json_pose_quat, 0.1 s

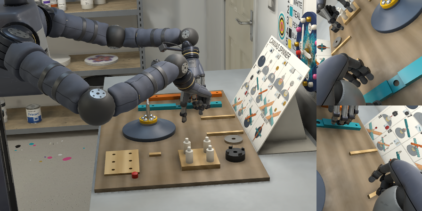R 585 -121 938, -6 7 -100, 76 65 0, 42, tips 15 7 124, 15 86 126, 6 43 74, -10 40 66, -21 39 60. L 607 141 908, 4 0 -100, 4 100 0, 40, tips 15 -19 124, 21 -74 126, 4 -74 125, -12 -75 122, -27 -77 109. Base. Camera 408 -1687 1569, 4 93 -35, 100 -6 -4
{"right": {"position": [0.585, -0.121, 0.938], "rotation": [0.042, -0.416, -0.908, -0.018], "gripper": 0.042, "thumb": [0.015, 0.007, 0.124], "index": [0.015, 0.086, 0.126], "middle": [0.006, 0.043, 0.074], "ring": [-0.010, 0.040, 0.066], "little": [-0.021, 0.039, 0.060]}, "left": {"position": [0.607, 0.141, 0.908], "rotation": [0.021, 0.022, 1.000, 0.002], "gripper": 0.040, "thumb": [0.015, -0.019, 0.124], "index": [0.021, -0.074, 0.126], "middle": [0.004, -0.074, 0.125], "ring": [-0.012, -0.075, 0.122], "little": [-0.027, -0.077, 0.109]}, "base": [0.000, 0.000, 0.000]}

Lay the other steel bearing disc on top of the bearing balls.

{"right": {"position": [0.634, -0.144, 0.936], "rotation": [0.033, -0.400, -0.916, -0.015], "gripper": 0.043, "index": [0.015, 0.087, 0.126], "ring": [-0.011, 0.040, 0.066]}, "left": {"position": [0.608, 0.141, 0.907], "index": [0.021, -0.075, 0.126], "middle": [0.004, -0.075, 0.125]}}
